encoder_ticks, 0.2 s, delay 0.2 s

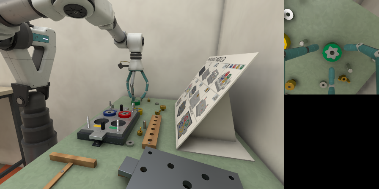R joints 109 5 -103 100 100 -76 5, 518 148 862, 0 0 -100, 3 100 0, 65, tips 0 -40 200, 34 19 199, -34 19 199. Torso joints 269. Base. Camera 700 -579 1066, -19 95 -24, 98 20 2
3284,2100,874,3184,3188,1180,2100,65,0,-40,200,34,19,199,-34,19,199,269,0,0,2048

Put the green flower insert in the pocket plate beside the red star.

3263,2094,855,3181,3165,1198,2042,66,0,-40,200,34,19,199,-34,20,199,269,0,0,2048
